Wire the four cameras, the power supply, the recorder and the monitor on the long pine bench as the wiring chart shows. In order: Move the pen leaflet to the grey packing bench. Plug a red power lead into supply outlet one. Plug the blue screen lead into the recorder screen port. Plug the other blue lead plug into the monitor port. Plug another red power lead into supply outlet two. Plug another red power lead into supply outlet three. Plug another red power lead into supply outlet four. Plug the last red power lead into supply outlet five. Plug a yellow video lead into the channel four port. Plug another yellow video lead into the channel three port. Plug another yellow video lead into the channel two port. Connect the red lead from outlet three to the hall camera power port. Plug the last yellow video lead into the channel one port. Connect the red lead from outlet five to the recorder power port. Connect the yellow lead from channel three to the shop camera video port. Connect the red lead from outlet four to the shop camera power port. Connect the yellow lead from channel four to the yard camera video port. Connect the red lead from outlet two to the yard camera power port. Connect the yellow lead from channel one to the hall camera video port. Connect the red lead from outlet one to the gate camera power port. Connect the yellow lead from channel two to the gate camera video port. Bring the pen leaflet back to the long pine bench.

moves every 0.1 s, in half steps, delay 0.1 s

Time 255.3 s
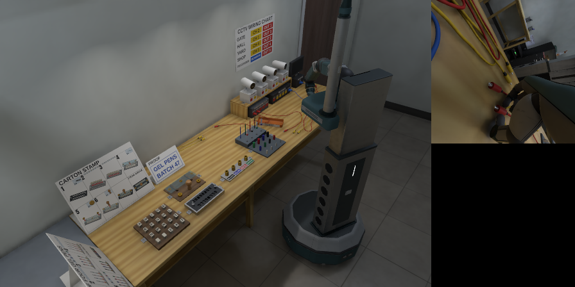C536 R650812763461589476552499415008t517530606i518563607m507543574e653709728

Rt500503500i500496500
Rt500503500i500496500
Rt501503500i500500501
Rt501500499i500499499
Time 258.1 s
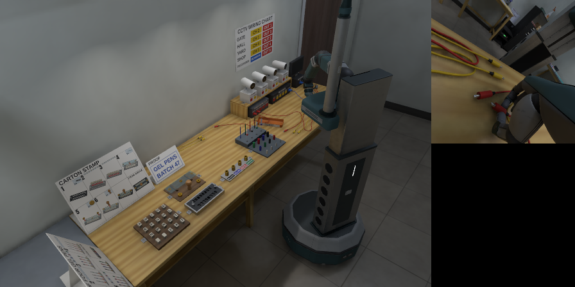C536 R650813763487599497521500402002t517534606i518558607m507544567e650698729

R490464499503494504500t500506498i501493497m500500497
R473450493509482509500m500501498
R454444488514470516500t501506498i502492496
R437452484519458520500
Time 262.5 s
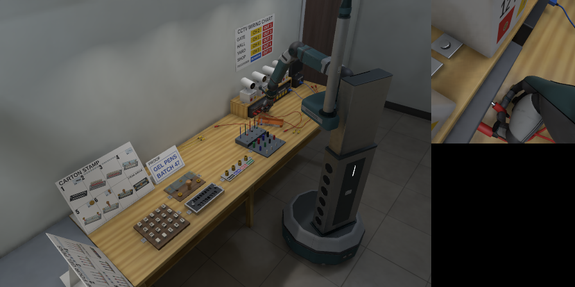C536 R563807757443579476557559557001t517535606i520556608m507545562e605675712

R503490506t501506498
Rt501506498i500493495
R500498502500502500500
hold
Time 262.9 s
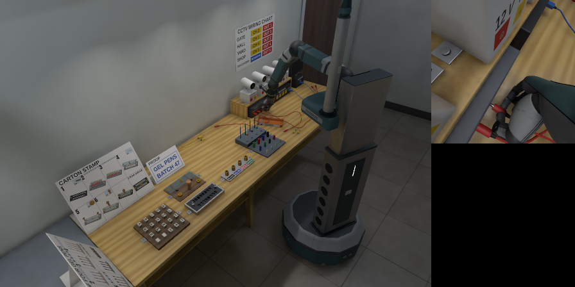C536 R563805758443579476557559557001t518534607i519556608m507545562e605673712

Rt501506497i501494496
hold
hold
hold
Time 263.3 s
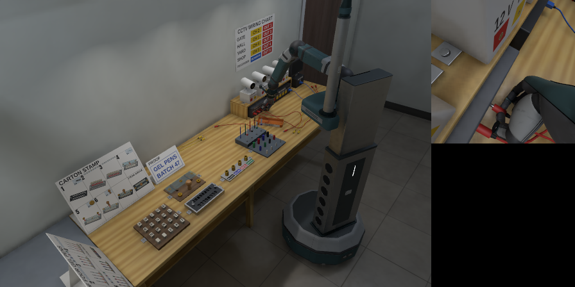C536 R563805758443579476558559557001t518534607i519556607m507545562e606673712

R499500504t502508496i502493495m500500501
R495500509t502513493i502488492
R491500509t503516491i503485490
R489498509t503516491i502484489
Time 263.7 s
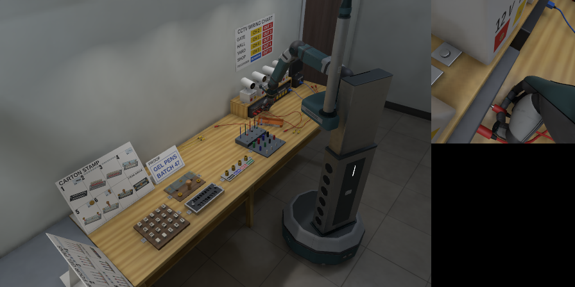C536 R563806759443579476558559557001t517535607i520556607m507545563e606674713

R489496509i501484488
R491496509
R491498509i503484489
R491498509
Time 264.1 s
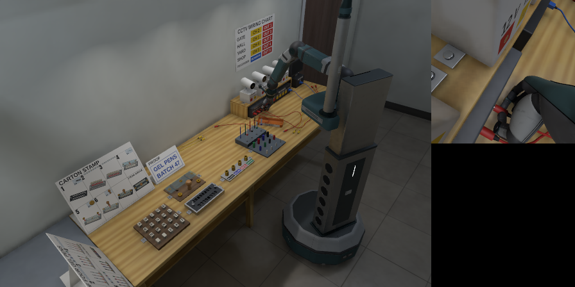C536 R562805759443579476558559557000t516536606i519556607m507545563e605674713

R491496509
R491496511
R489496511502498500500
hold
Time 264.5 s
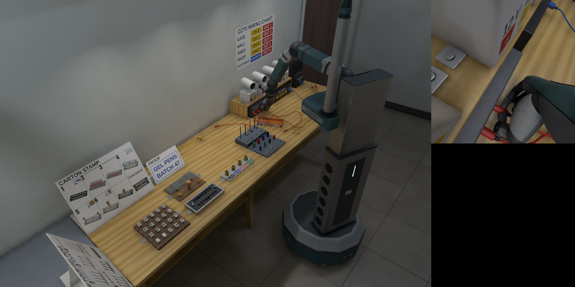C536 R562805759443579476558559557000t516536606i519556608m507545563e605675713

hold
hold
R487496510
R485496510
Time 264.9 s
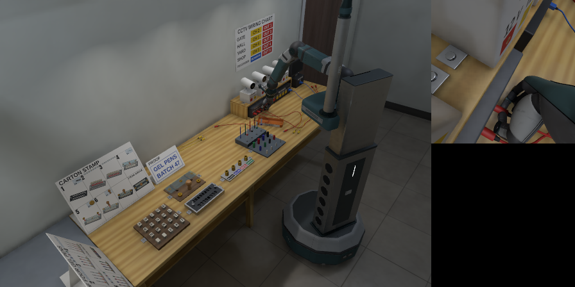C536 R562805760443579476557559557000t516536606i519556608m507545563e605675713

R487498510
R489498509
R489498509t506515492m500500499
hold
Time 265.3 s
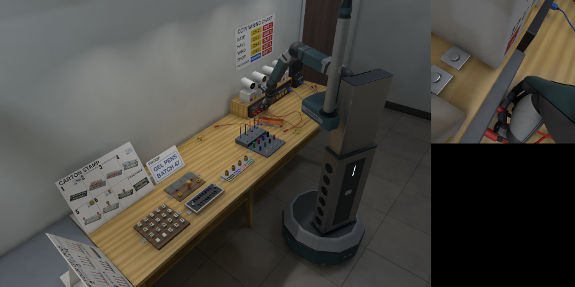C536 R561805760443579476558559557000t516536606i519556608m507545563e605675713

R487498512500498500500
hold
Rt503516491i503485490
hold
hold
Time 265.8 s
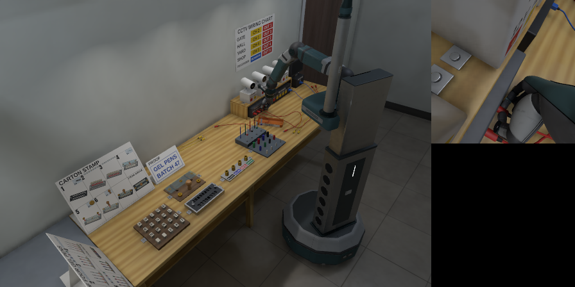C536 R561806760444579475557559557000t516536606i519556608m507545562e605676713

R495500505
R498500500
R502502498500500500500
R502502498
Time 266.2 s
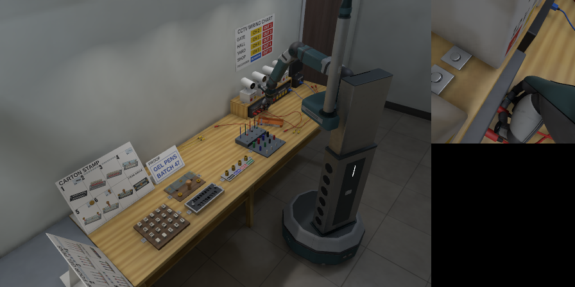C536 R561806760443579476557559557000t515536606i519556608m507545562e605675712

hold
Rt504514492i503486491
Rt503512494i502488493
Rt504513493i503487492
Rt503511494i502489493
Rt501504498i501496498
Rt500499500i500501500
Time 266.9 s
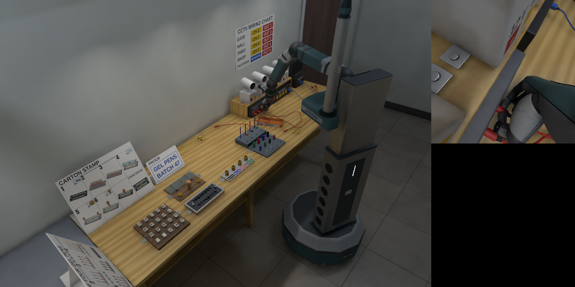C536 R561806760443579476557559557000t516536606i519556608m507545562e605675712

Rt500497500i500503500
R500500498t500495500i499505500
Rt500490501i499512499m500499505
R500500500t501490502m500498507
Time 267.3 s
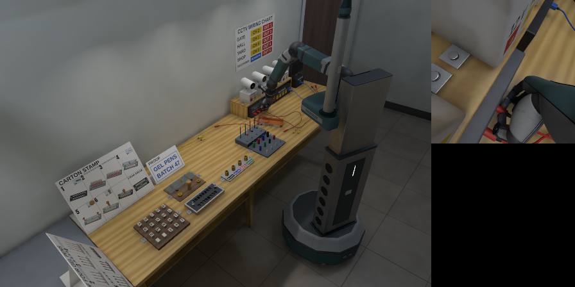C536 R561806760443579476557559557005t516533606i518559608m507545562e605675712

Rt501496500i499506500m500499508
Rm499500506
Rm499500505
R502498500
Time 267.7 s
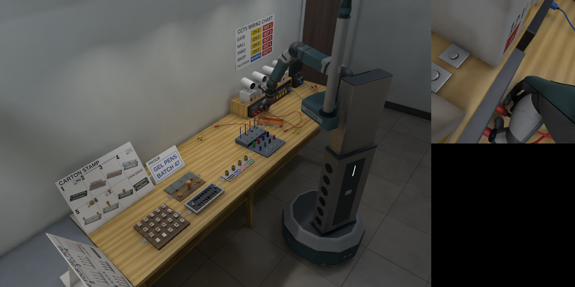C536 R561806760443579476557559557016t517525606i517569607m507544571e605675712

R514486498500502500500m500500502
R529472494500504500500
R552458479500506500500
R574450466500510500500
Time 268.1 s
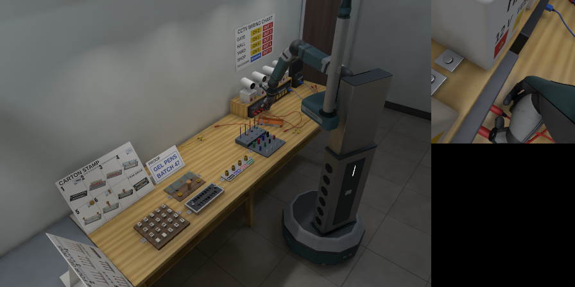C536 R564803759443579477558559556015t517526606i517569608m506543574e606671712

R595460473500514500500
R610476490500518500500
R613492501498522500500
R614498505498524498500
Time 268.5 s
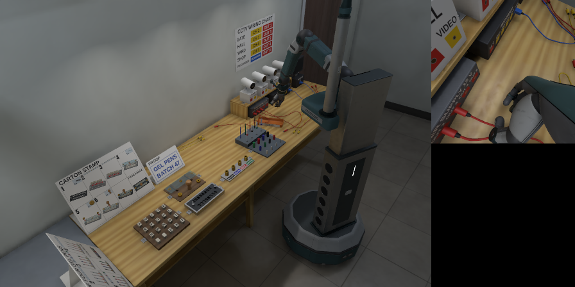C536 R584794755441579483563559551015t517526606i517569608m506544574e616657713

R615500503498524500500
R617500499500524500500
R617500497500526500500
R616500493500526500500
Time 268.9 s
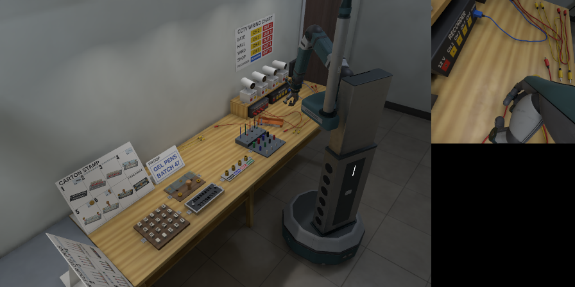C536 R608794756439579494572559538015t517526606i517569608m506544574e630653717

R615500487500526500500
R615500483500528500500
R612500477500528500500
R611500469500528500500
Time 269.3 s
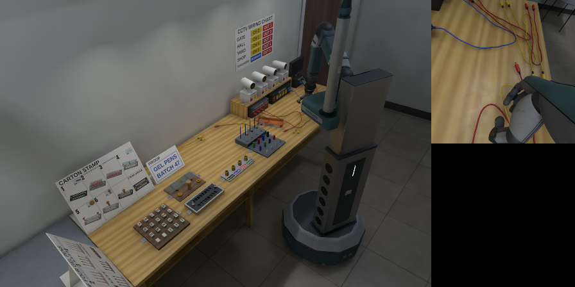C536 R633794754439579507578559522015t517526606i517569608m506544574e645651719

R608500462498528500500
R607498456498530500500
R605498452500530500500
R600500449500530500500
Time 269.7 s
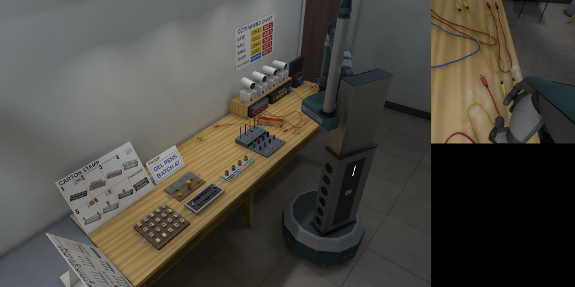C536 R656794746442579520581559504015t517526606i517569608m506544574e661649717

R588500450500528500500
R575500456500524500500
R552500467500516500500
R531500478500510500500
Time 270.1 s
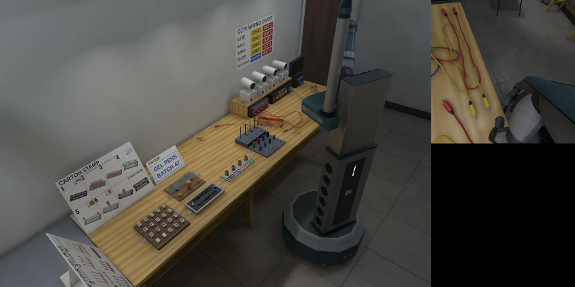C536 R675794737447579531580559488015t517526606i517569608m506544574e676648714

R517500488
hold
hold
hold
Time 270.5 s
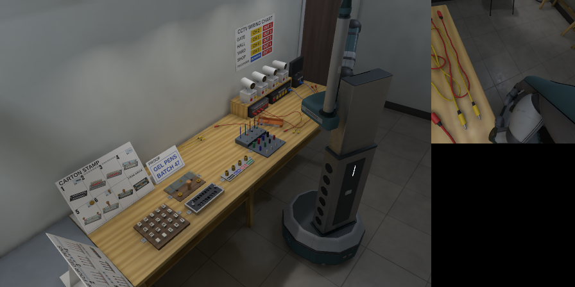C536 R679794734449579534579559484015t517526606i517569608m506544574e680648712

hold
B500500496
B500500488
B500500479
R502500500 B500500470
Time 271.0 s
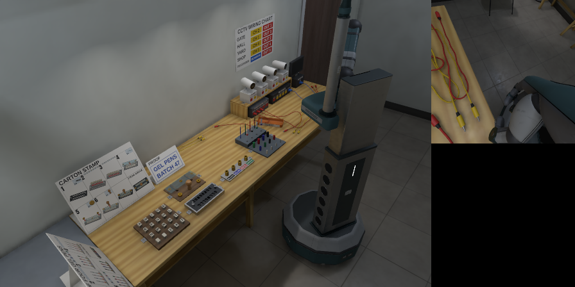C536 R681794733449579535579559482015t517526606i517569608m506544574e683648712

B500500462
R500500500500502500500 B500500455
R500500500 B500500448
B500500441
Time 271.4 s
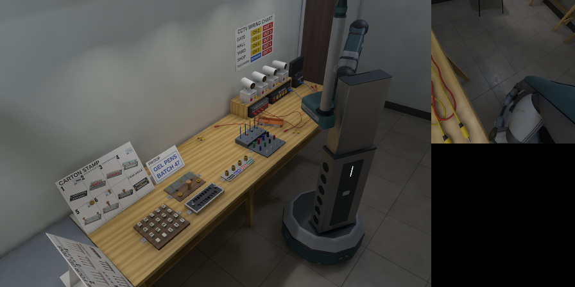C536 R692794731453579540577559474015t517526606i517569608m506544574e690648709

B500500435
B500500431
R502500499 B500500426
B500500423
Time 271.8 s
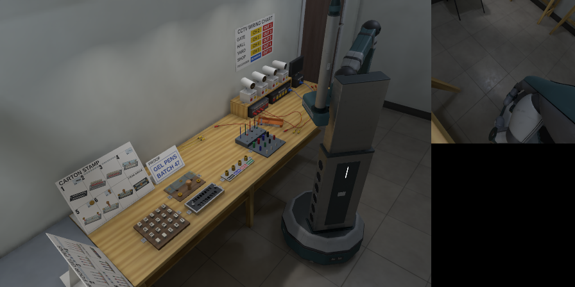C536 R711794722462579548570559459015t517526606i517569608m506544574e704648702

B500500420
B500500419
B500500418
B500500418
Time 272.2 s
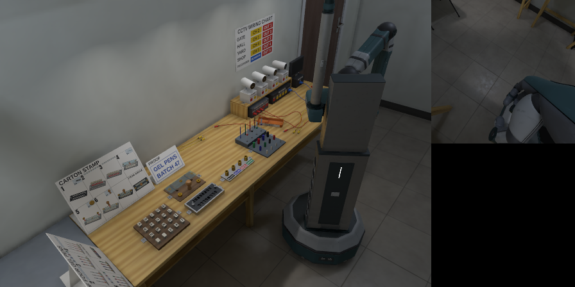C536 R731794707475579556558559444015t517526606i517569608m506544574e720648689

B500500419
B500500421
B500500424
B500500428
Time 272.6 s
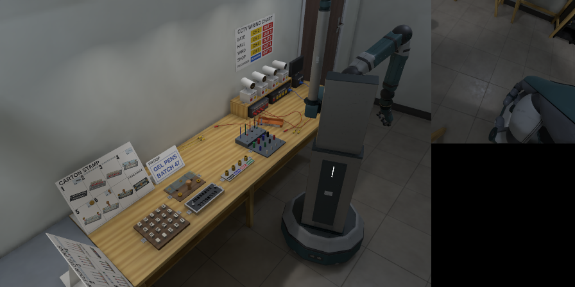C536 R749794685491579561541559430015t517526606i517569608m506544574e735648668

R500500500 B500500434
B500500439
B500500444
B500500451
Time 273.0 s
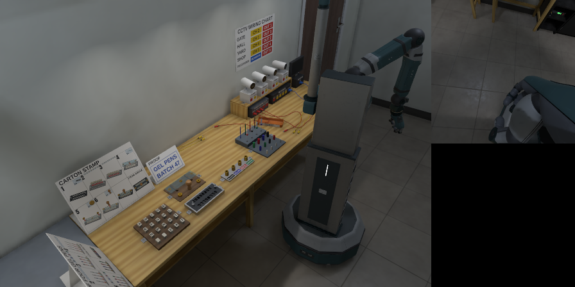C536 R758794668502579562528559424015t517526606i517569608m506544574e740648656

B500500459
R499500502 B500500467
B500500475
B500500484
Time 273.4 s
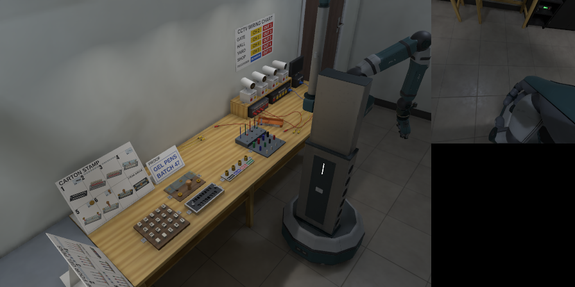C536 R762794655510579561518559421015t517526606i517569608m506544574e742648646

B500500492
B503500498
B510500500
B519500501
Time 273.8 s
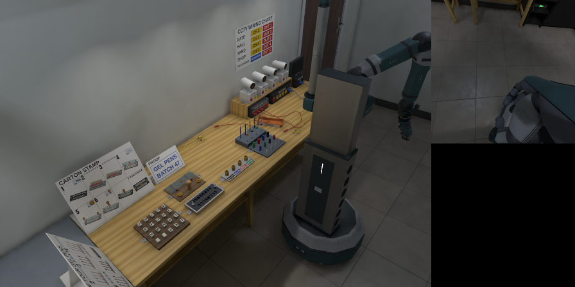C536 R763794652512579561515559421015t517526606i517569608m506544574e743648643

B527500501
B535500500
R499500502 B543500500
B550500500
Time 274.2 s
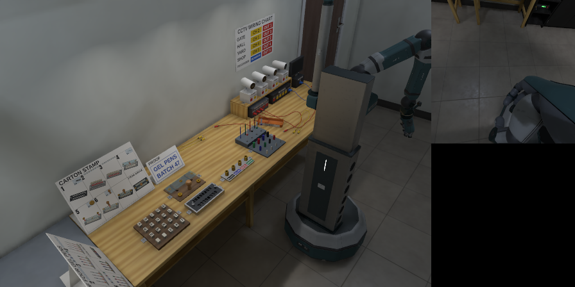C536 R770794660512579561516559421015t517526606i517569608m506544574e751648651

B556500500
B561500500
B565500500
B568500500
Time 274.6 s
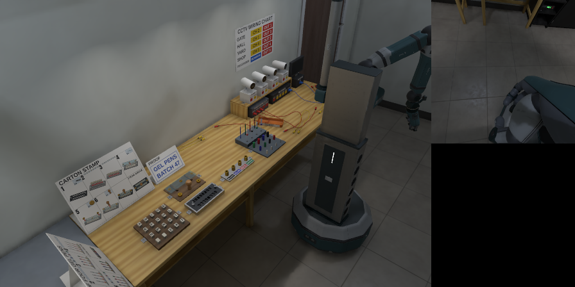C536 R789794680512579561516559421015t517526606i517569608m506544574e772648674

B570500500
B570500500
B569500500
B567500500
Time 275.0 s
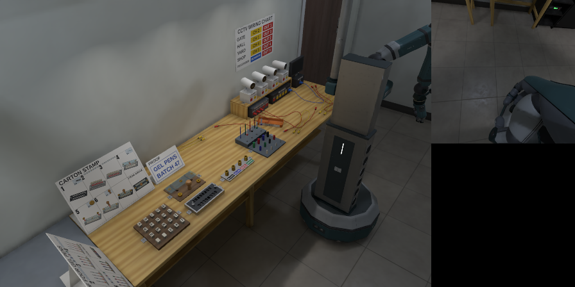C536 R808794699512579560515559421015t517526606i517569608m506544574e788648690

B564500500
B560500500
B555500500
B549500500
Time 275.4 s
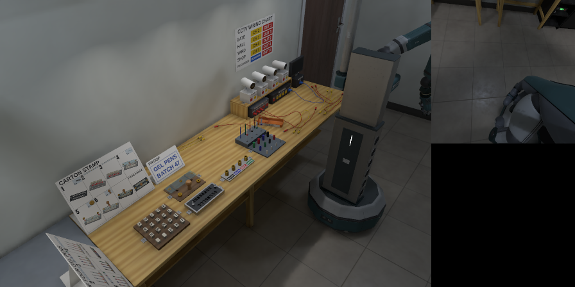C536 R830794722512579560515559421015t517526606i517569608m506544574e812648715

B541500499
B534500499
B526500500
B517500500
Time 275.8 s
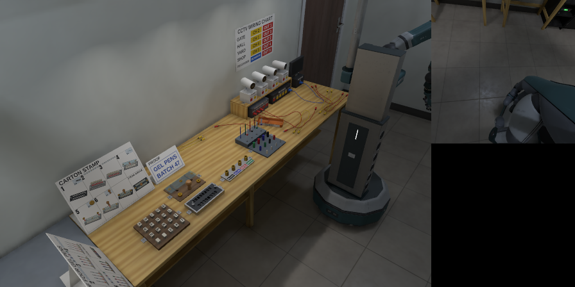C536 R841794733512579560515559420015t517526606i517569608m506544574e821648724

B508500500
B502500503
B500500508
R500500500 B500500516
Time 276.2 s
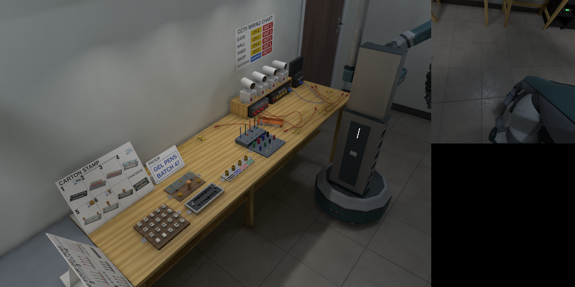C536 R844794736511579560516559421015t517526606i517569608m506544574e824648727

B500500524
R500500500500498500500 B499500531
B499500537
R499500502 B500500544
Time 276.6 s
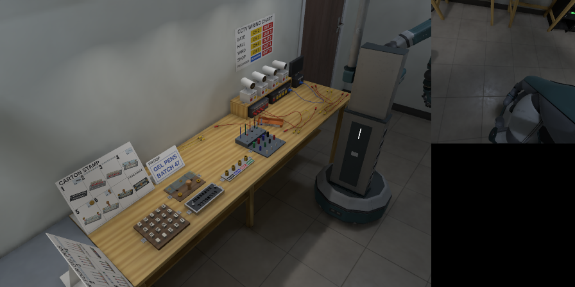C536 R842794743507579561521559422015t517526606i517569608m506544574e823648733

B500500550
B500500556
B500500561
B500500567
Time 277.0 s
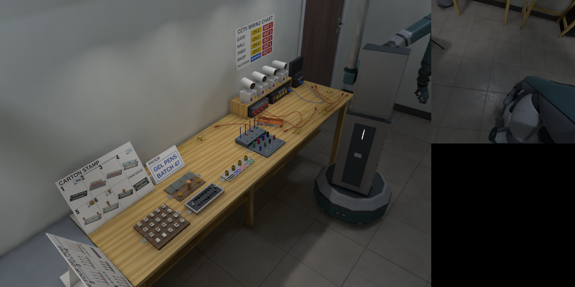C536 R835794760496579561534559427015t517526606i517569608m506544574e818648749

B500500571
B500500574
B500500577
B500500580
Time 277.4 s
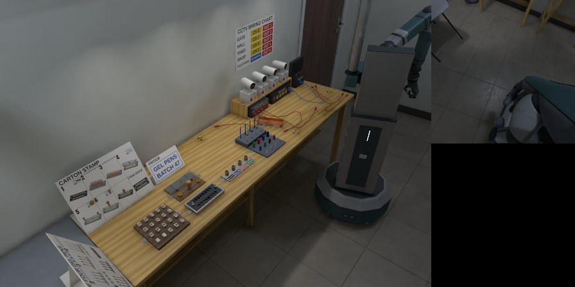C536 R823794780483579559550559436015t517526606i517569608m506544574e808648765

B500500582
B500500584
B500500584
B500500584
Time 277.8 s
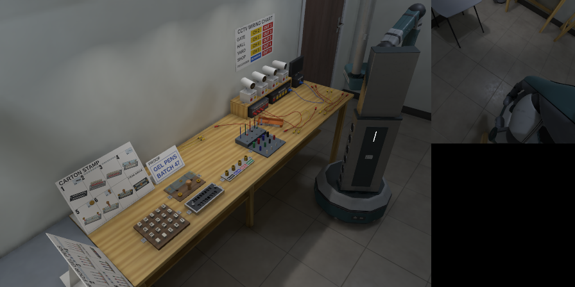C536 R807794796471579554562559448015t517526606i517569608m506544574e798648777

B500500583
B500500581
B500500579
B500500577
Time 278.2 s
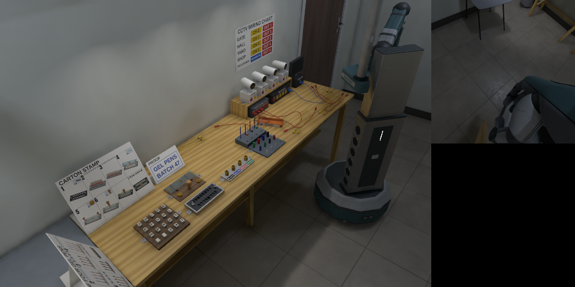C536 R782794811457579544574559468015t517526606i517569608m506544574e776648791

B500500573
B500500569
B500500564
B500500559
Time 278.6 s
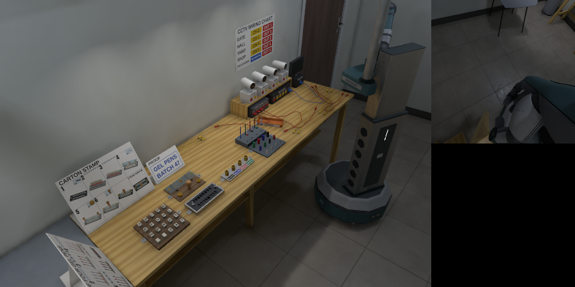C536 R762794817449579535579559483015t517526606i517569608m506544574e763648796

B500500554
B500500548
B500500541
B500500534
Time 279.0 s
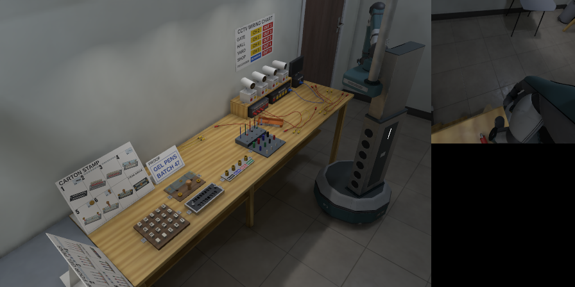C536 R743794820444579525581559497015t517526606i517569608m506544574e746648799

B500500527
B500500520
R502500500 B500500513
hold
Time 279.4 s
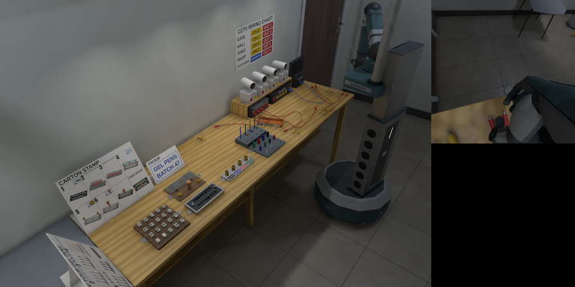C536 R735794820442579521581559503015t517526606i517569608m506544574e741648799

hold
hold
R498500500492508503500 B500500500
R498500502479518506500
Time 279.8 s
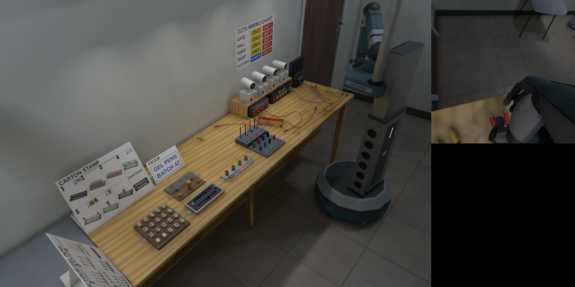C536 R735794820442579520581559504015t517526606i517569608m506544574e741648799

R496500504465530508500
R493498505453540507500
R491498507443546501500
R489498505438548495500
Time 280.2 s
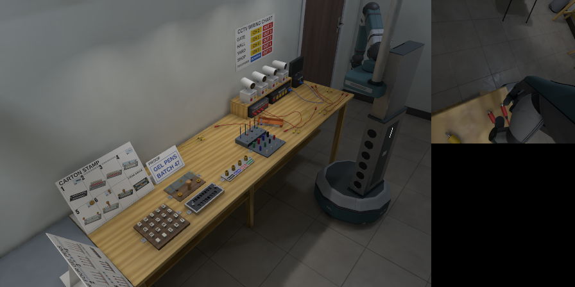C536 R734794820442580513576559472015t517526606i517569608m506544574e739648799

R489498505437546489500
R491498507440542483500
R493500507444536479500
R493500505452530478500
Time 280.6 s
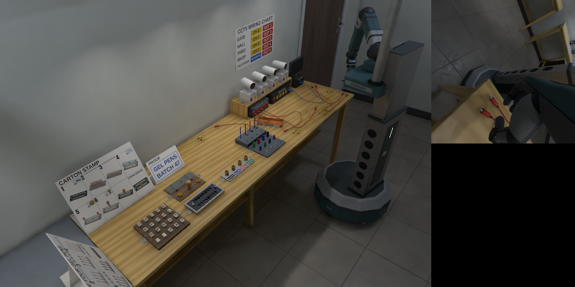C536 R732793820452587492559525423015t517526606i517569608m506544574e735662806

R496500504466520482500
R498500502479510490500
R500500500491504495500
R500502500
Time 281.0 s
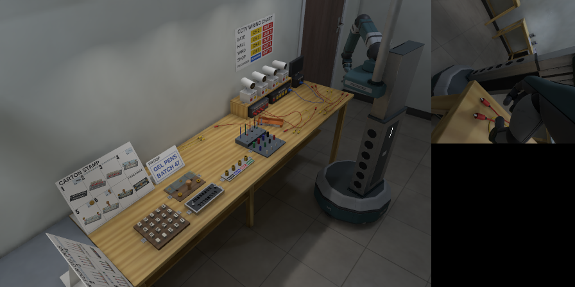C536 R731793820460589478550501413015t517526606i517569608m506544574e734669808

R500502500500500500500
R500500500
R500502500
R496514500500498500500
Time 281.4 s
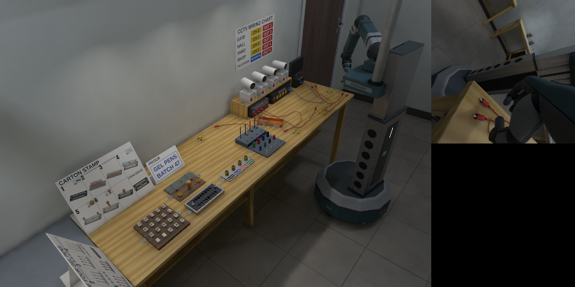C536 R731794820461589477549500413015t517526606i517569608m506544574e733670809

R492530501
R488554501500496500500
R486572498500496500500
R492564497
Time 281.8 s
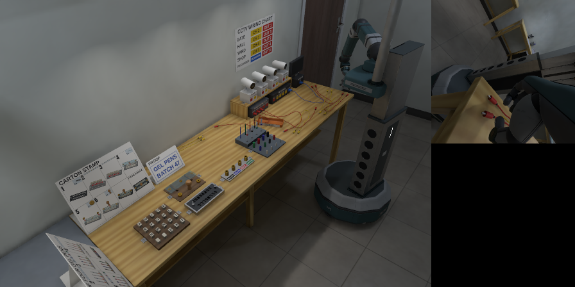C536 R729802820461589476551499414015t517526606i517569608m506544574e732676810

R498546500
R500528500502500500500
R498516498
R493510491502498500500
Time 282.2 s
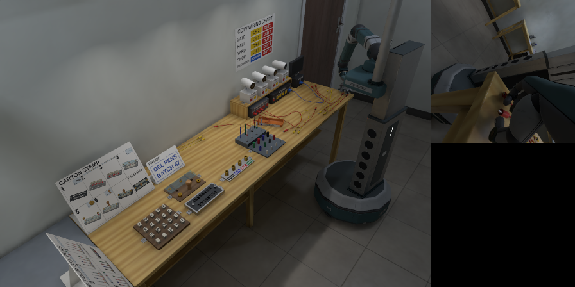C536 R728811820461589475552499415015t517526606i517569607m506544574e731686811

R490510481502496502500
R489510473502494502500
R491508471
R500510480502498502500i499503503
